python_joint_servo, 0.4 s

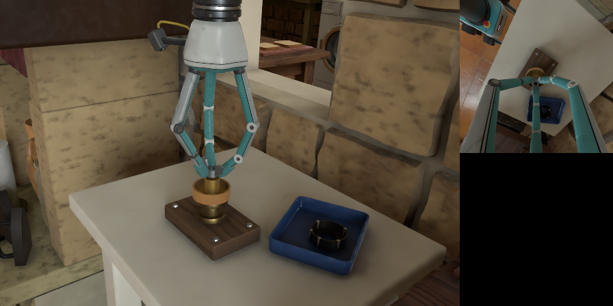R joints 131 33 -126 124 106 -62 80, 510 -96 863, 0 0 -100, 100 -2 0, 12, tips 0 -14 199, 9 5 199, -11 6 199. Torso joints 255. Base. Camera 162 -511 1130, 62 67 -41, 75 -66 4
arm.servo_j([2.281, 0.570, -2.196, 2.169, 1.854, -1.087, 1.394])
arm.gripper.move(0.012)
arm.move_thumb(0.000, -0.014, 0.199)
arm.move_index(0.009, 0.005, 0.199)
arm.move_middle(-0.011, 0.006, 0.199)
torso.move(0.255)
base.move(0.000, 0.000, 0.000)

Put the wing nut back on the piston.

arm.servo_j([2.288, 0.563, -2.203, 2.169, 1.857, -1.086, 1.483])
arm.gripper.move(0.010)
arm.move_thumb(0.000, -0.015, 0.199)
arm.move_middle(-0.012, 0.006, 0.199)
